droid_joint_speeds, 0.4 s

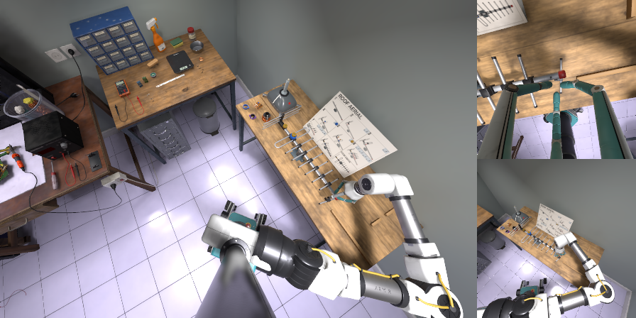R joints 44 87 -42 113 -94 89 17, 395 -417 110, 1 -1 -100, -99 -14 -1, 19, tips 0 -17 199, 13 8 199, -13 8 199. Torso joints 335. Base. Camera 69 9 1034, 34 14 -93, 36 -93 -1

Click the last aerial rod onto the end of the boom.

[-0.17, 0.14, -0.12, 0.25, -0.16, -0.31, -0.78, 0.82, 0.000, 0.000, 0.000, 0.000, -0.001, 0.003, 0.000, 0.000, 0.000, 0.000, 0.000, 0.000, 0.000]
